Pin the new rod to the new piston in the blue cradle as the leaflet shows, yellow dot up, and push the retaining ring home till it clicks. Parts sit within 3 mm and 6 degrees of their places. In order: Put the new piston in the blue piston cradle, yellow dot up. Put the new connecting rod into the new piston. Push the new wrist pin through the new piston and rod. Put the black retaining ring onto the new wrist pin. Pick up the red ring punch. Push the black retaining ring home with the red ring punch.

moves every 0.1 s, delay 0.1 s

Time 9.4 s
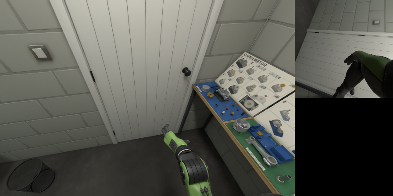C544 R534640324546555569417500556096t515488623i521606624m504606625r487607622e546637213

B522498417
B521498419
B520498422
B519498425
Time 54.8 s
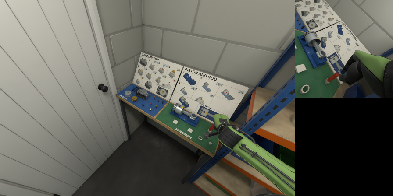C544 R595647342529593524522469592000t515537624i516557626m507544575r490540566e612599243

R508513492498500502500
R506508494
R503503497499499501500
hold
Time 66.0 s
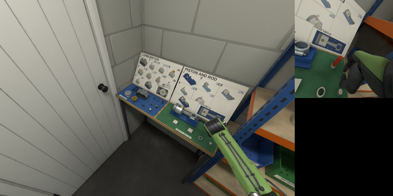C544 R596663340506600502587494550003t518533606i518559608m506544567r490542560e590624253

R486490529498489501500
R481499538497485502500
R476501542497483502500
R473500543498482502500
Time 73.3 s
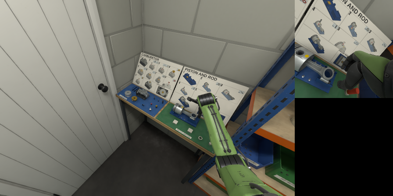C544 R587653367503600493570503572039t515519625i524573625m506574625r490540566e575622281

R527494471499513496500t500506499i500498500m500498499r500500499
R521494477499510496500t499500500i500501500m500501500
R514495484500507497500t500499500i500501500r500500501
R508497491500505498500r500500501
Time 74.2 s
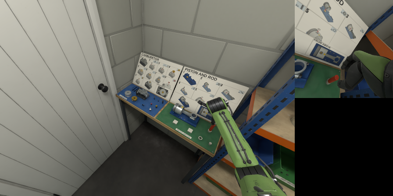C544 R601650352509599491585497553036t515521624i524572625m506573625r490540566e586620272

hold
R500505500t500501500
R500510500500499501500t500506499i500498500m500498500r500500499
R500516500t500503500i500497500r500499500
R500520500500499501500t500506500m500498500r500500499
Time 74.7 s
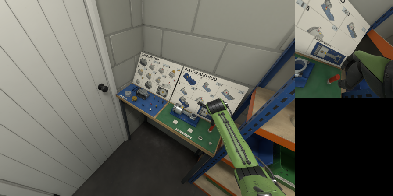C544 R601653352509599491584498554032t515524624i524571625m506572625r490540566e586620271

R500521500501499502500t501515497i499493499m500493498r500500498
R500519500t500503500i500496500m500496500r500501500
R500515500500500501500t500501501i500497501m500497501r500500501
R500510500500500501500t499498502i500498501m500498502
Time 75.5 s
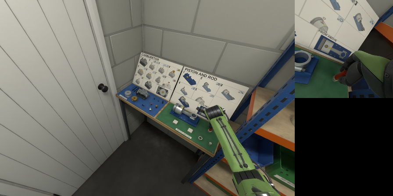C544 R601663352506599491584500555014t515532625i524561626m506562626r490540566e584623269

Rt500500499i500500499m500494500
Rt501507498i499495498m500497498
Rt502518494i499491497m500494496r500500498
Rt502524492i498488497m500492496r500500497
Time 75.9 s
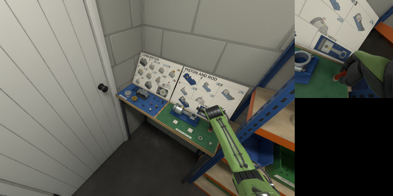C544 R601663352506599491584500555011t515532625i524559625m506558626r490540566e584623269

Rm500492496
Rt502521493m499491496r500500497
Ri497488495m499490495r500500497
Rt502521492
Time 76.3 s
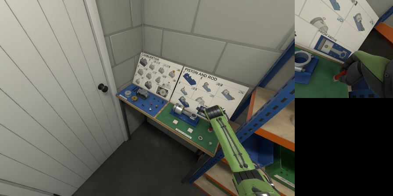C544 R601663352506599491584500555009t515535624i524559626m506559626r490540562e584623269

Rt503522492r500500497
R500497500t503522491m500490495
R500494500t503523491i498487495m500489495r500501497
R499489501500500499500
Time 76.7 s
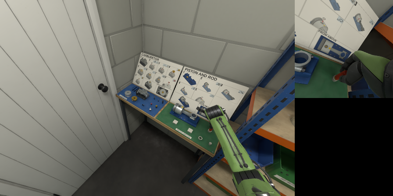C544 R601663352506599491584500555008t515535624i524559626m506559625r490540559e584623269

R498486501500499499500t503524490
R496484503499496498500i497487495m499488494r500501499
R492484506498493498500
R488485509498489498500r500501499
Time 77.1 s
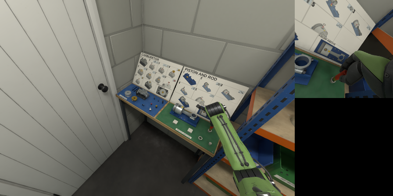C544 R600657353508599491581499558008t515535624i525558626m506559625r490542557e585622270

R485487511498486498500r500501499
R483487513498483497500
R482488514498482497500
R482487514498483497500
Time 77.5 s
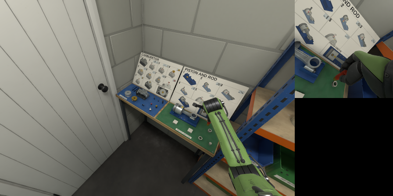C544 R594651358514598490566498575008t515536624i525558626m505559625r490543556e582622273

R483487513498483496500
R483486513499483495500
R483486513500483495500
R481487516500485497500
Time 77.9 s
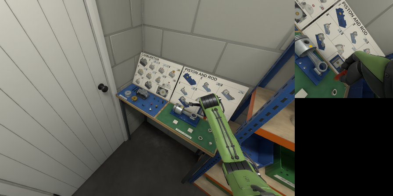C544 R587645364523597492545496589008t515536624i525558626m505559625r490543556e578623276

R479490520500487499500
R475495525500490502500
R472497528500492504500
R468498530500494506500
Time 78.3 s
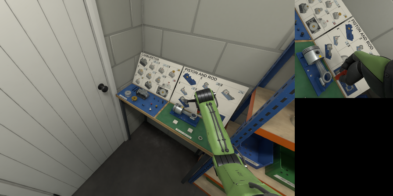C544 R577641374524597497529496596008t515536624i525558626m505559625r490543556e571623283

R465498531500495508500t503524490i496485495
R465498528500495507500t504526489i496485494m500487493
R468498524500495506500i497484494m500486493
R475500518500497505500t504527488i497484493
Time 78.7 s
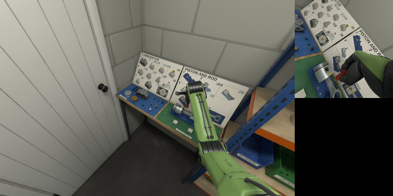C544 R563641386515599497521499598008t515535624i523559626m506559625r490543556e560619294

R482501513501498504500
R489501507501498502500
R494501504
hold
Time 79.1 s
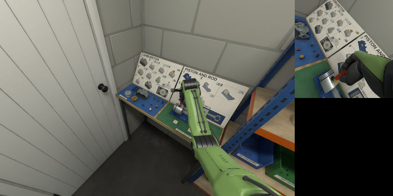C544 R556641391511599498518500598008t515535624i524558626m506559625r490543556e554617299

hold
hold
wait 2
R500501500500502502500
R500503500501504503500
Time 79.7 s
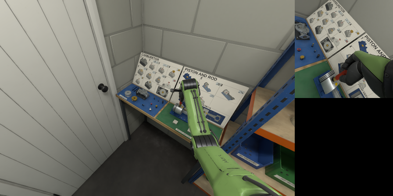C544 R555641391510599499518500598008t515535624i524558626m506559625r490543556e553617299

R500505499502505503500
R500506499501504503500
R500505500
R500504500
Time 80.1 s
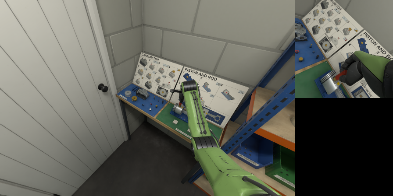C544 R555644391506600499524499597008t515535624i524558626m506559625r490543556e553618298

R500505500
R500506500
R500507499
R500508499
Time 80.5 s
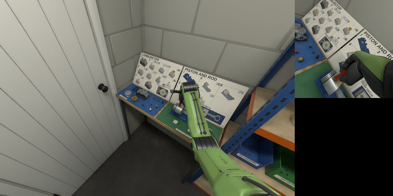C544 R555645392506600500524498597008t515535624i523558626m506558625r490543556e554618298

R500510500
R500512500
R500513499
R500514499
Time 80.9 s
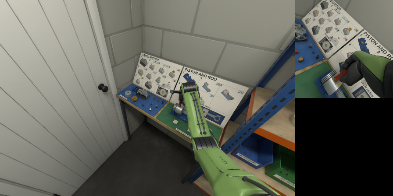C543 R555645393506600501524498597008t515535624i523558625m506558625r490543556e554618298

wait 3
R501512500
R501509500
R501503499
R501497499
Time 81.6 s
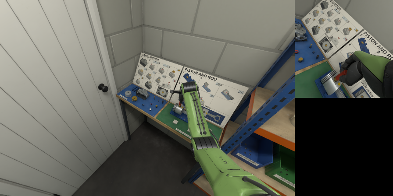C544 R555645392506600501524498597008t515535624i523558625m506558625r490543556e554618298

R503492498498502500500
R506488496498504501500
R510490493497507501500
R515494490495510502500
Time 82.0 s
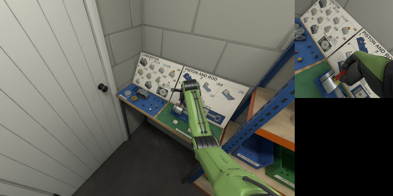C544 R557642390505600498527501596008t515535624i523558625m506558625r490543556e554617298

R520498488493513503500
R522501487492515503500
R522502485492515503500
R521500484493516502500
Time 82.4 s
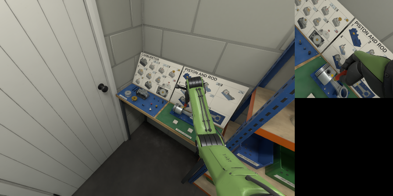C544 R564641385500599488544511589008t515535624i523558625m506558625r490543556e558615299

R521499484493516502500
R521499484493516501500
R521501484494515501500
R523503483495513499500
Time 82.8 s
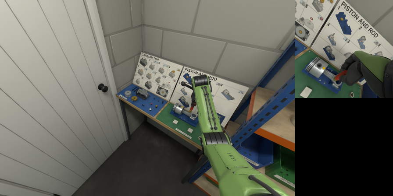C544 R573641378492597479563521575008t515535624i523558625m506558625r490543556e563613300

R524507481496510497500
R526510479497508496500
R528514477497505494500
R529516477497503493500
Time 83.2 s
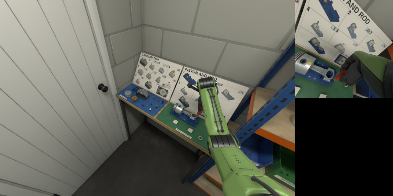C544 R583644370492596475575523562008t515535624i523558625m506558625r490543556e569614296

R529516477498502493500
R526515478498501493500
R521515481498500494500
R516514485499500496500
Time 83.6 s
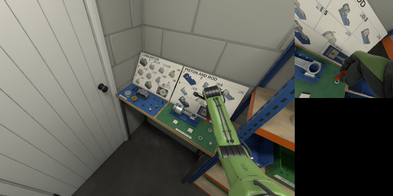C544 R595651360500596472579517559008t515535624i523558625m506558625r490543556e577617287

R510513491500500497500
R506511495
R503508498
R501505499
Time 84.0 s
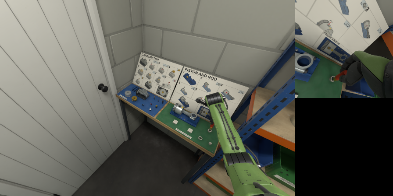C544 R600656356504596471580514559008t515535624i523558625m506558625r490543556e580619282

R500502499
hold
hold
hold
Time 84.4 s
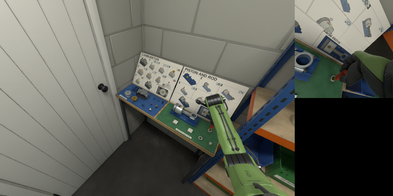C544 R601658355504596471580514559008t515535624i523558625m506558625r490543556e580619281

hold
R500501500
R500504500
R500506500499500501500
R500505500
R500504501
